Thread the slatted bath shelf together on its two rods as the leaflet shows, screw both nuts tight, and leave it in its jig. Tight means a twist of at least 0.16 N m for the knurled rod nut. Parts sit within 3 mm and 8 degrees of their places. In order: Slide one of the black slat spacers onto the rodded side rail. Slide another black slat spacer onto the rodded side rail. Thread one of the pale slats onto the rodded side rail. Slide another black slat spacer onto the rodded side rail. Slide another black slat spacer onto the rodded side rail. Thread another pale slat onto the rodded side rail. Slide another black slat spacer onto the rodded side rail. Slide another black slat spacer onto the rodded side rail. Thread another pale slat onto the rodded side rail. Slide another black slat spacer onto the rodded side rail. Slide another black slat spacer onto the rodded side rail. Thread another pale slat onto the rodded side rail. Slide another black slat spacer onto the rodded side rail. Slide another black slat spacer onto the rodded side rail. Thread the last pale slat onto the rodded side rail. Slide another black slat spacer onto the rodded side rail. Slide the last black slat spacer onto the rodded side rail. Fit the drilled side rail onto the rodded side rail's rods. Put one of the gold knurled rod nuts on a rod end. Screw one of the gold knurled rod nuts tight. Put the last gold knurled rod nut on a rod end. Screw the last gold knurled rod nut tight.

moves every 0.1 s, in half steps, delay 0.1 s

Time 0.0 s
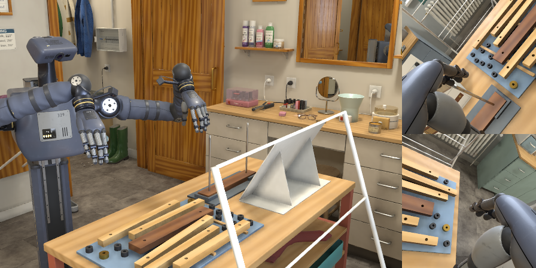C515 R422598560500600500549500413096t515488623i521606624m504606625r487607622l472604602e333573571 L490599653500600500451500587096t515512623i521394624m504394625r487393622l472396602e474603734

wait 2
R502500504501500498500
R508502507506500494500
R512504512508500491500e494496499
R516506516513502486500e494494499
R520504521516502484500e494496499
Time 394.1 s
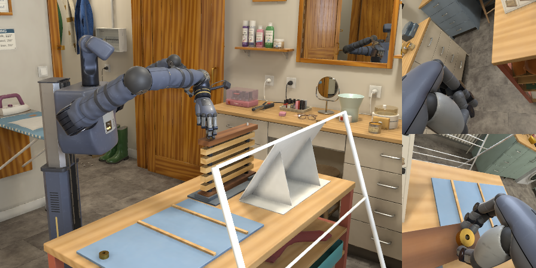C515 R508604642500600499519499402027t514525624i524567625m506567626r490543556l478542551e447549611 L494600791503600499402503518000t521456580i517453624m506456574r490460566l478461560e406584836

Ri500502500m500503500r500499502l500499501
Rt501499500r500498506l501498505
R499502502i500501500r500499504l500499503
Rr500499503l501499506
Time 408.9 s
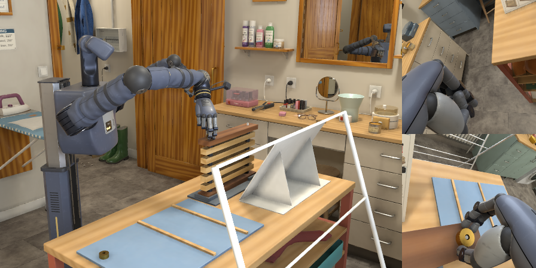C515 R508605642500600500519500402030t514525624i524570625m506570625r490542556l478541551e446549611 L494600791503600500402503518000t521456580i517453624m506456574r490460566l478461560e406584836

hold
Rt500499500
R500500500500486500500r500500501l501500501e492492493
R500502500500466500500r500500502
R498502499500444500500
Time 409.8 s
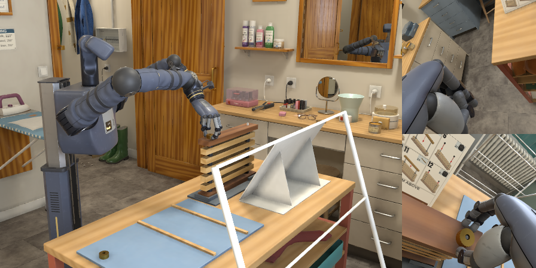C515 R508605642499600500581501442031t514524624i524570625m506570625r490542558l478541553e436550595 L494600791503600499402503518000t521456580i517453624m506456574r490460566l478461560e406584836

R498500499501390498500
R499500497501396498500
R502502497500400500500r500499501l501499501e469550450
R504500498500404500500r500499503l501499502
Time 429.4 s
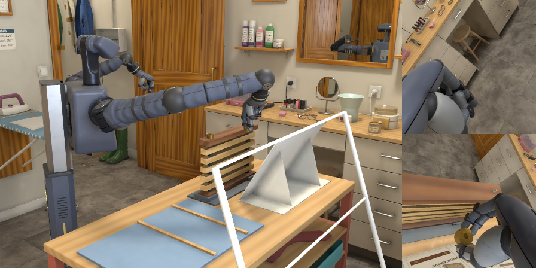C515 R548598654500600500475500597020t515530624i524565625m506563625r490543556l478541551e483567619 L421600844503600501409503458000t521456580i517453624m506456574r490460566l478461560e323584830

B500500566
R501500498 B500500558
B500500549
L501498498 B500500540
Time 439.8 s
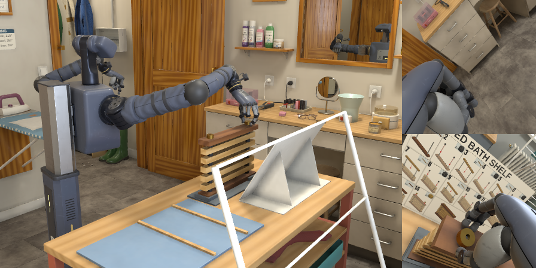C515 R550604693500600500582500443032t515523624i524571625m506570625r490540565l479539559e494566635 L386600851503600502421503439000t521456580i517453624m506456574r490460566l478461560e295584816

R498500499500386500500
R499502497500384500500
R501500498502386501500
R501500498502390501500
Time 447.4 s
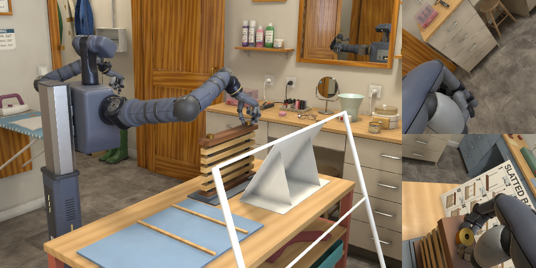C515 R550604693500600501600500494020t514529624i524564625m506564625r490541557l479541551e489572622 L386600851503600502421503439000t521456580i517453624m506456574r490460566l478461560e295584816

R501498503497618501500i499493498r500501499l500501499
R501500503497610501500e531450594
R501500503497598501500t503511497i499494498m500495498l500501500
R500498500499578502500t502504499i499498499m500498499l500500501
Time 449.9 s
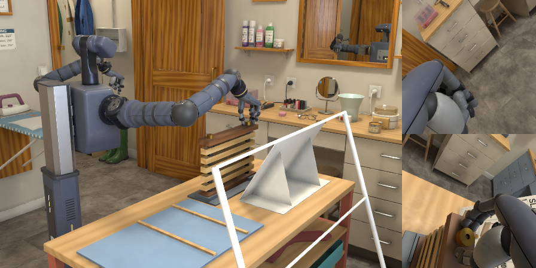C515 R550604693500600499570501572032t515523624i524571625m507571625r490540566l479539559e485578616 L387600851503600502421503439000t521456580i517453624m506456574r490460566l478461560e295584815

R500500500502398501500
R502500501502400501500t500503500i500497500m500496500
R502500501500402500500t500504500i500491500m500495500
R502500501500406500500i500496500m500495500
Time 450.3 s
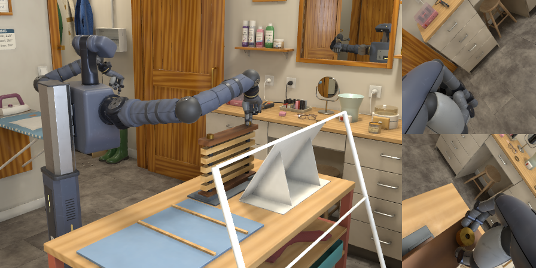C515 R550604692500600500503500600029t515525624i524569625m507569625r490540566l479539559e492575626 L386600851503600502421503439000t521456580i517453624m506456574r490460566l478461560e294584815

R501500503500424500500t500503500i500496500m500495500
R500500500500446500500t500503500i499501500m499500500
R498498499500470500500t500501500i499499500m500499500
R499500497500492500500t500506498i499497499m500497498r500501499l500501499
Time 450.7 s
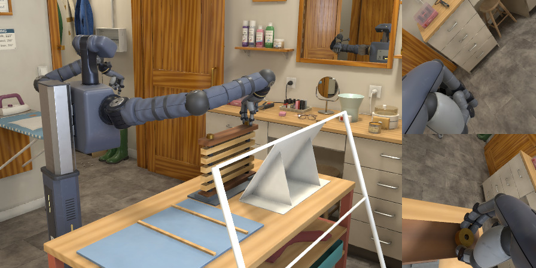C515 R550604693500600500455500589023t515527624i524566625m506565625r490540566l479539559e497573638 L387600851503600502421503439000t521456580i517453624m506456574r490460566l478461560e294584815

R500500500500518500500t501511497i499493498m500494498r500500497l501500497
R500500500500540500500t501512497i499493498l501501497
R499498497500566500500t501512497m500494498r500500497
R499500497500586500500t501512497i499494499r500500497l501500498e461516424
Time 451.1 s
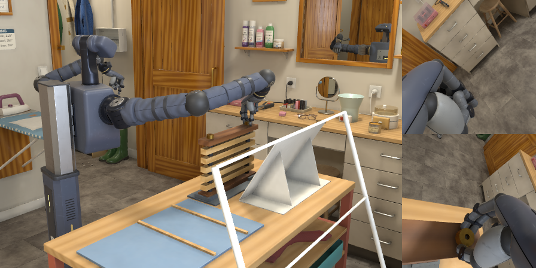C515 R550604693500600500472500596021t515529624i523564625m506564625r490540563l479539557e494575630 L386600851503600502421503439000t521456580i517453624m506456574r490460566l478461560e295584815

R498500499500598500500i499493499r500500497l500500498
R498500499501604498500r500500497l500500498
R500500500501604498500
R500500500500602500500r500501497l500501498
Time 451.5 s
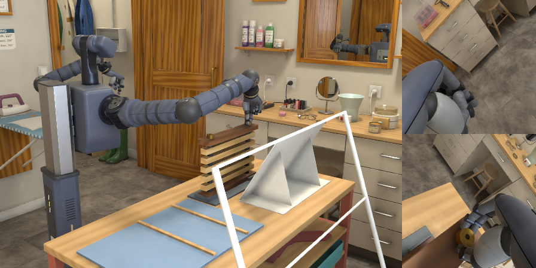C515 R550604693500600500542500591020t514529624i524564626m507564625r490540560l479540554e486579617 L386600851503600502421503439000t521456580i517453624m506456574r490460566l478461560e295584815

R500500500500604500500
R500500500500606500500e501484505
R499500502500608500500t503512497r499501498l500501498
R499500502500612500500
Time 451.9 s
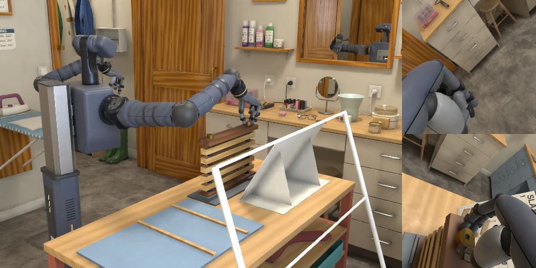C515 R550604693500600500593500537020t515529624i524564626m507564625r491541557l479541552e487577618 L386600851502600502421503439000t521456580i517453624m506456574r490460566l478461560e295584816

R499500502500616500500e533448566
R501500503500618500500i499493498m499494498r500502499
R502500501499614502500
R501500503499606502500e530456592
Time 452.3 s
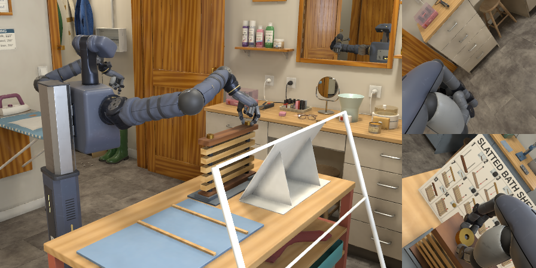C515 R550604693501600501589500455020t515528624i524564626m506564625r490542556l478541551e494567633 L386600851503600502421503439000t521456580i517453624m506456574r490460566l478461560e295584816

R499500502499592502500t501508498i499496499m500497499
R500500500499570502500t500501500i500499500m500499500r500499500
R500500500499548502500t500499500i500501500m500501500
R500500500499524502500t501498500i500503500m500503500
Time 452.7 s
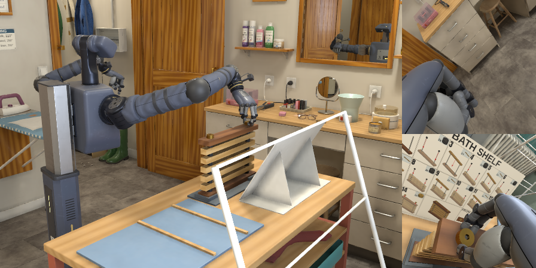C515 R550604693501600500549500413022t514527624i524564626m506564625r490543556l478541551e497563646 L387600851503600502421503439000t521456580i517453624m506456574r490460566l478461560e295584815

Rt501497500i500504500m500504500
Rt501496500i500504500m500504500
Ri500504500r500500501l500500501
Rt500499500m500502500r500499504l500499503
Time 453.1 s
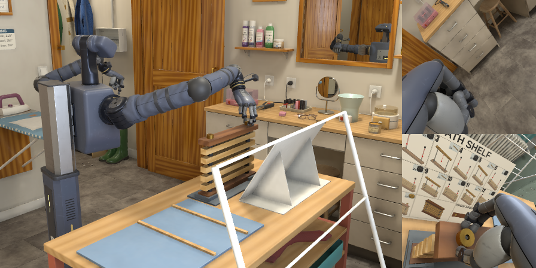C515 R550604693500600500543500410030t515524624i524569626m506569625r490542556l478541551e498563647 L386600851503600502421503439000t521456580i517453624m506456574r490460566l478461560e295584815

hold
Rr500499507l501498506
R499500502500486500500r500499505l500499504
R500500500500466500500t500499500r500500504l500500503e490496473
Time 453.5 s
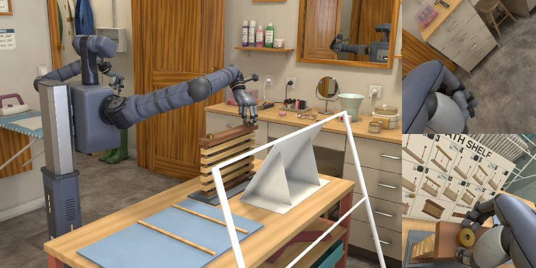C515 R550605693500600500544500410032t515523624i524571626m506570625r490541562l479539556e497563646 L386600851503600502421503439000t521456580i517453624m506456574r490460566l478461560e295584815

R499498497500442500500r500500502l500500502
R499498497500422500500r500500502
R499500497500404500500
R499500497500392500500l501500501
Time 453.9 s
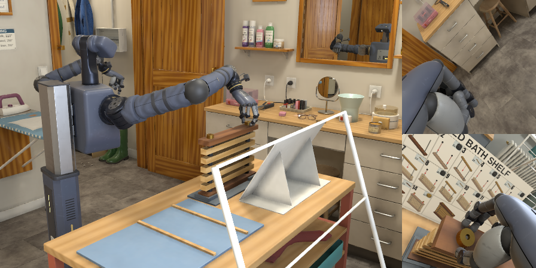C515 R550604693500600500580500440033t515523624i524571626m506570625r490541565l478539558e494566634 L386600851503600502421503439000t521456580i517453624m506456574r490460566l478461560e295584816

R499500497502386501500e464550414
R500500500503384499500
R500500500501386498500
R501500498501392498500
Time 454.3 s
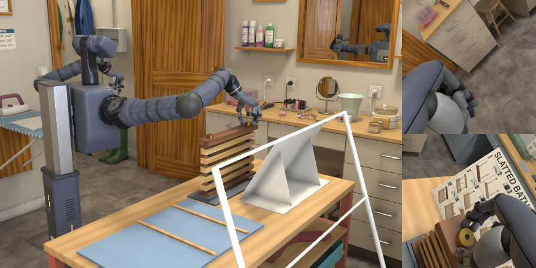C515 R549604693500600499596501529033t515523624i524571626m506570625r490540566l479539559e487577618 L386600851503600502421503439000t521456580i517453624m506456574r490460566l478461560e295584816

R501500498502398501500
R501500498502400501500
R501500498502398501500e507490511
R502500501502398501500
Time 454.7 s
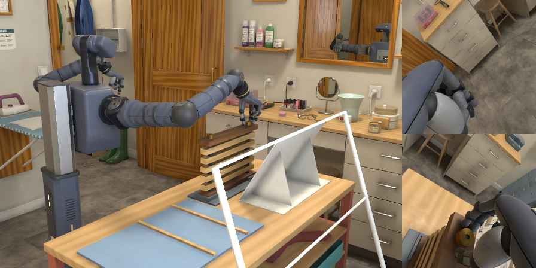C515 R549605693500600499558501581033t515523624i524571626m506570625r490540566l479539559e486579617 L386600851503600502421503439000t521456580i517453624m506456574r490460566l478461560e295584816

R502498501500398500500t500502500i500496500m500498500
R502502501500400500500t500504500i500494500m500495500
R502500501503406499500i500494500
R500500500503422499500t500504500i500494500m500495500
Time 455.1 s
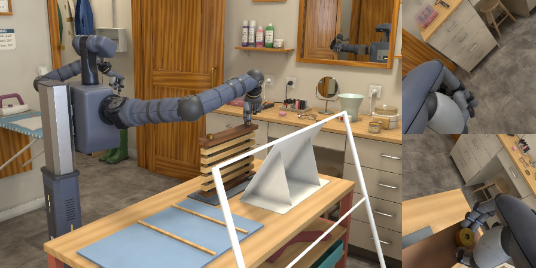C515 R550604693500600500489500599027t515525624i524566626m506567625r490540566l479539559e494575629 L386600851503600502421503439000t521456580i517453624m506456574r490460566l478461560e294584815

R500500500500440500500t500503500i500498499m500496500e525482561
R500500500498466499500t500499500i500497499m501500500
Rt500505499i499495499m500498499
R499500497500514500500t501511497i499493498m500496498r500500497l500500497
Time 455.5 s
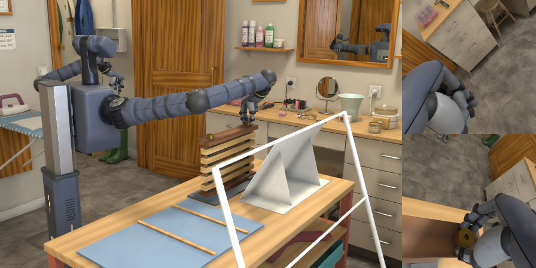C515 R550604693500600500454500589024t515526624i524565625m506564625r490540566l479539559e497572637 L386601851503600502421503439000t521456580i517453624m506456574r490460566l478461560e295584816

R499500497500534500500t501512497i499493498m500495498
R499500497500560500500t501509498i499495499m500497499
R501500498500582500500t502509498i499494498m500496498r500500497l501501498
R499500497500594500500t502511497i499493498m500495498l501501498
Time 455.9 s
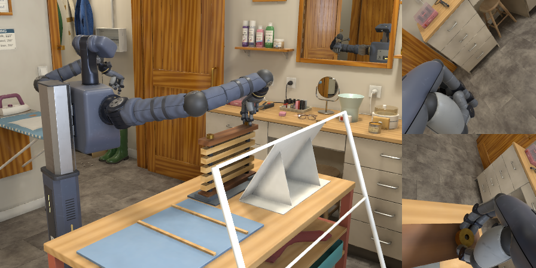C515 R550605693500600500484500599021t514528624i524564626m506564625r490540563l479539556e492575627 L387600851503600502421503439000t521456580i517453624m506456574r490460566l478461560e295584816

R499500497500600500500t502512497i498492498r500500497l500501498e462518438
R498500499500602500500r500500497l500500498
R498500499501602498500l500500498
R498500499501602498500r500501497l500500498
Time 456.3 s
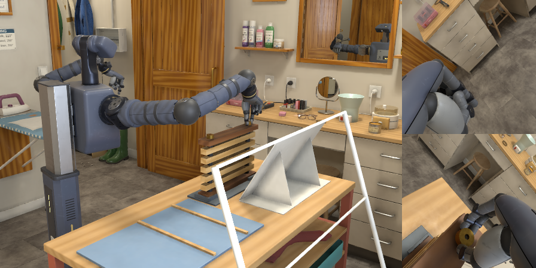C515 R550605693499600499553501585020t515528624i524564626m506564625r491540559l479540554e486579616 L386600851503600502421503439000t521456580i517453624m506456574r490460566l478461560e295584816

R499500502501602498500
R499500502500604500500
R499500502500608500500r499501499l500501499e520458537
R499500502500614500500
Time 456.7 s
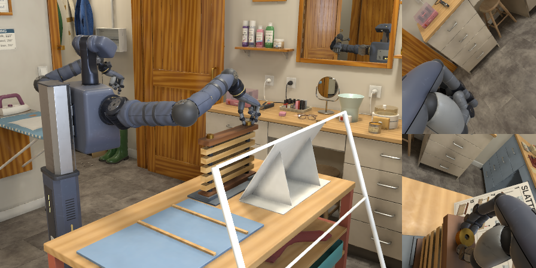C515 R550605693499600500597500525020t514528624i524564626m506564625r491541557l479540552e487575619 L387600851503600502421503439000t521456580i517453624m506456574r490460566l478461560e295584816

R499498502500618500500
R499500502497618501500t503511497r500501499e535442590
R499500502497610501500
R499498502497598501500t502509498i499493498m500496499
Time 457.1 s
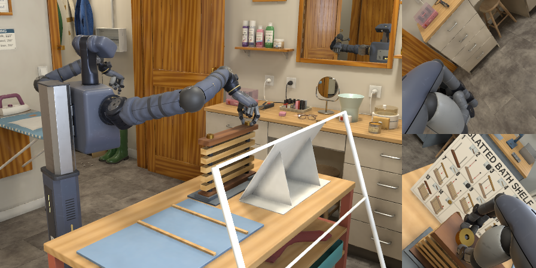C515 R550605693500600501583500445021t515528624i524564626m506564625r490542556l478541551e494565636 L387600851503600502421503439000t521456580i517453624m506456574r490460566l478461560e295584816

R501500503499578502500t501504499i500497499m500498499
R501500503499558502500t500499500i500501500m500501500r500499500e513484554
R499500502500534500500t500498500i500502500m500502500
Rt501497500i499504500m500503500
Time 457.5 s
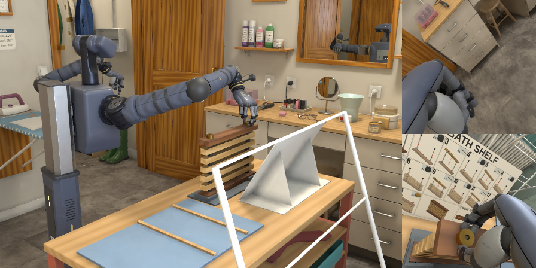C515 R550605693500600500545500411023t514527624i524565626m506565625r490542556l478541551e497562647 L387600851503600502421503439000t521456580i517453624m506456574r490460566l478461560e295584816

Rt500496500i500504500m500504500
Rt500498500
Ri500503500r500500501l500500501
Rm500501500r500499502l500500503
